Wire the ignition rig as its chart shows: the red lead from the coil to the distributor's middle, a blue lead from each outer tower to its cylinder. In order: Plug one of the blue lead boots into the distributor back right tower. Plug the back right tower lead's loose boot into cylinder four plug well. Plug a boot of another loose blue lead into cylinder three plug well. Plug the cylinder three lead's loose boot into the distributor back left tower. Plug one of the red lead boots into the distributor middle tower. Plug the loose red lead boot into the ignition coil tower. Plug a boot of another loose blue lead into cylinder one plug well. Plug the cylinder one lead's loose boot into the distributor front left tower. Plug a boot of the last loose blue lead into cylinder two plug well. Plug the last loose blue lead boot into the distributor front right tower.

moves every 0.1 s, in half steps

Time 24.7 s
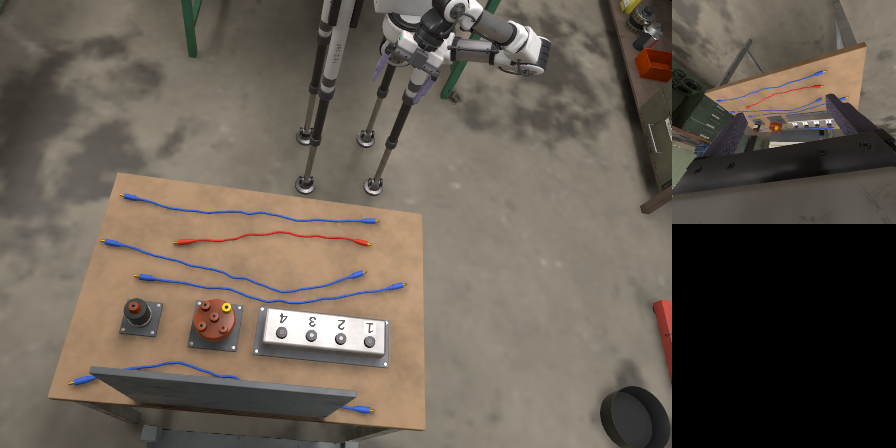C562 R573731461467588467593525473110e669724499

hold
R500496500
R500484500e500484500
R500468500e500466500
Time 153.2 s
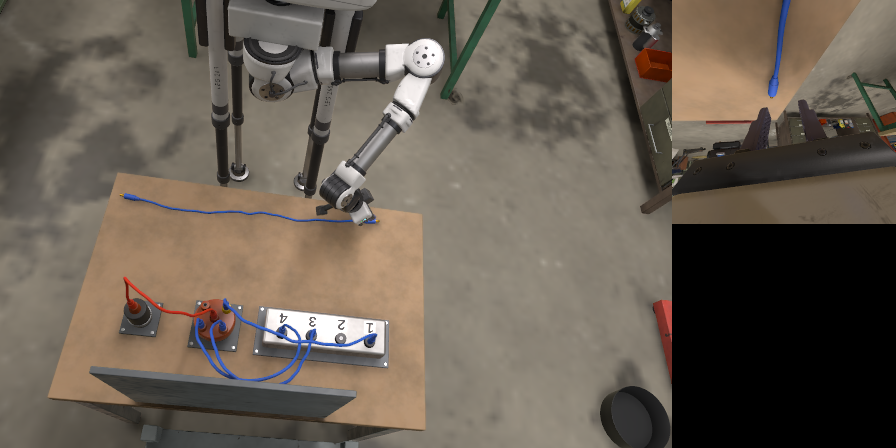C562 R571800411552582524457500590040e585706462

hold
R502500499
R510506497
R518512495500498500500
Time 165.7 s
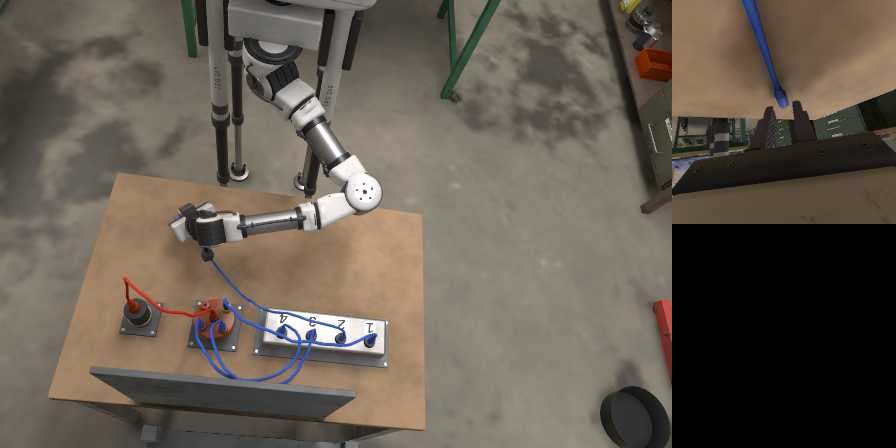C562 R445807403458574552422500437025e556755398

R500522500e497506499
R500510500
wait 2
R500500500500500500475
hold
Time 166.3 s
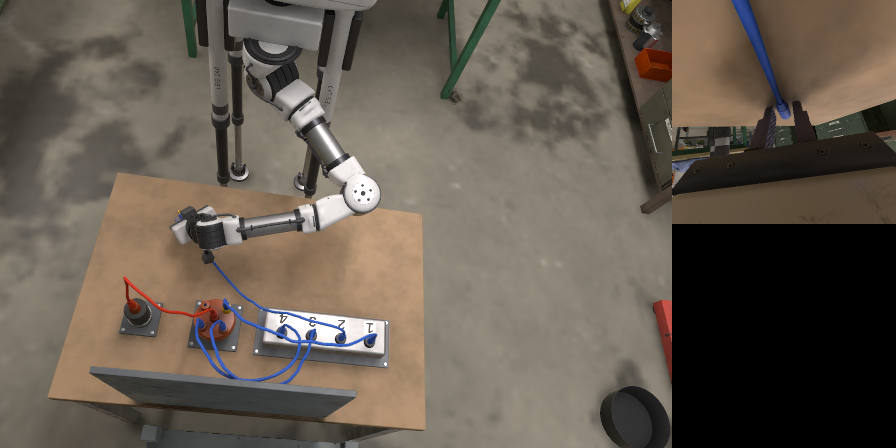C562 R445811403458574552422500438025e556756398

hold
hold
hold
hold
hold
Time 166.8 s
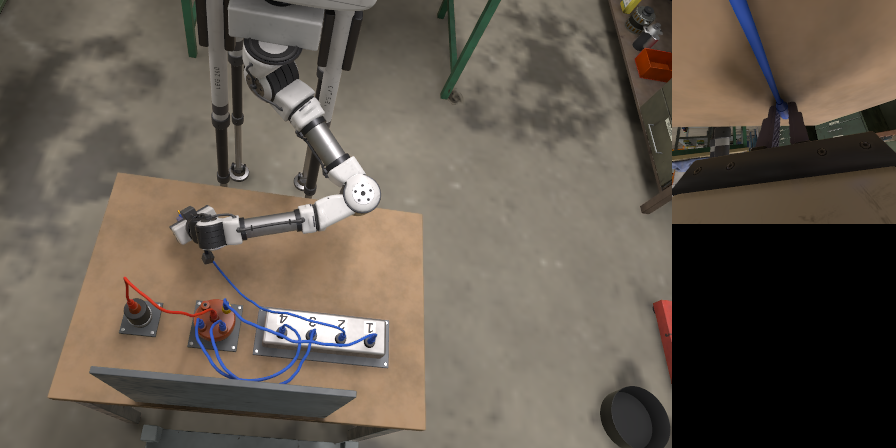C562 R445811403458574552422500437013e556756398

hold
R501486497496502502500
R503468496491502505500
R509442488474502512500
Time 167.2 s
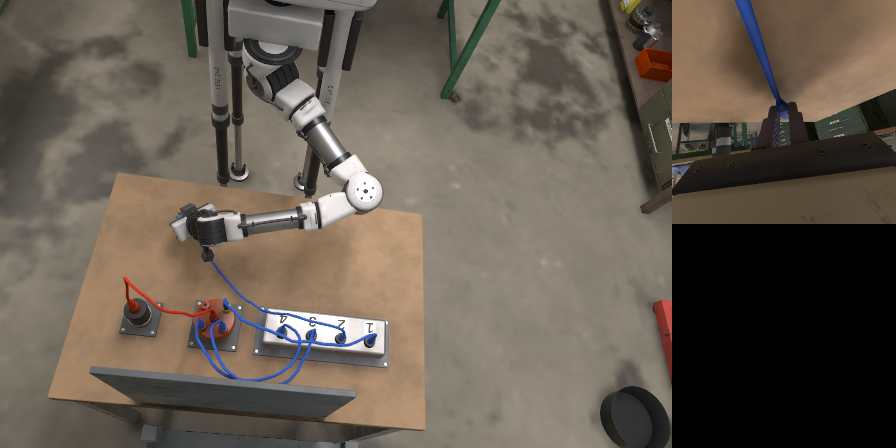C562 R445806402457576549421495438013e557755399

R517424477456504519500
R530414459442510523500
R543414440434514520500e562450560
R557426424430516513500e555450564
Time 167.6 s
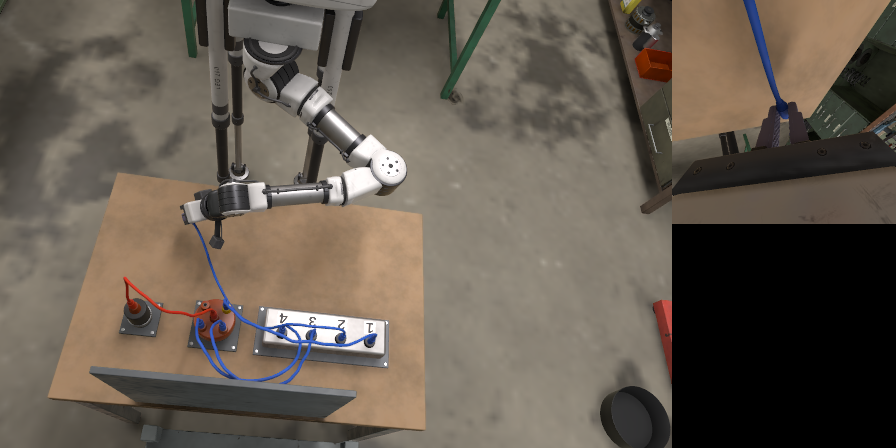C562 R451790394448583521421462452013e569745409

R563438411429518507500e550462566
R558448398428518498500e540472553
R549456389427516492500e520474532
R536464385429514486500e509474513
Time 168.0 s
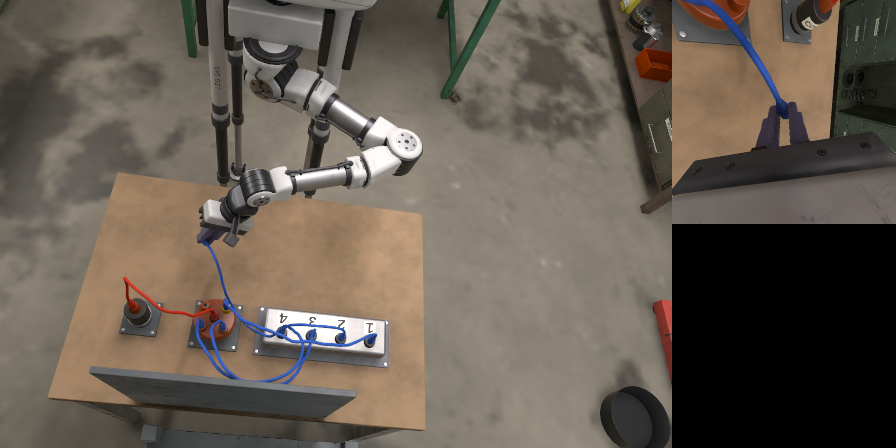C562 R464777369448582477416446494013e577738420

R524470385430512479500e495472491
R512478389432510471500
R506484394435506465500
R503498405442502461500e466478446
